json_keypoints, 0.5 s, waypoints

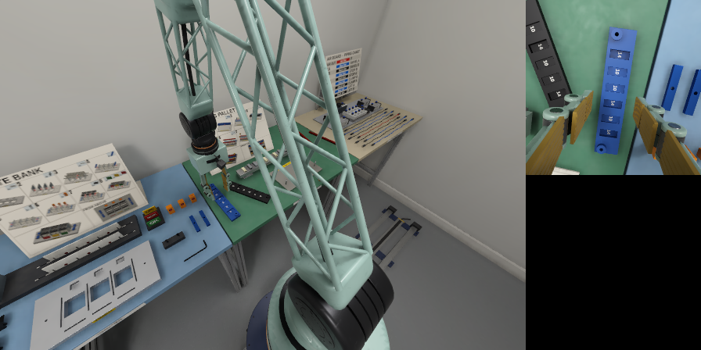R 581 13 87, 0 -2 -100, -7 100 -2, 64. Camera 45 163 717, 57 -41 -71, -59 -81 0
{"arm": {"points": [580.8, 15.6, 207.3, 583.7, -28.7, 88.1, 577.5, 55.4, 86.5]}}

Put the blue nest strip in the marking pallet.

{"arm": {"points": [582.3, 13.0, 147.1, 585.5, -29.0, 27.1, 579.3, 55.1, 27.2]}}
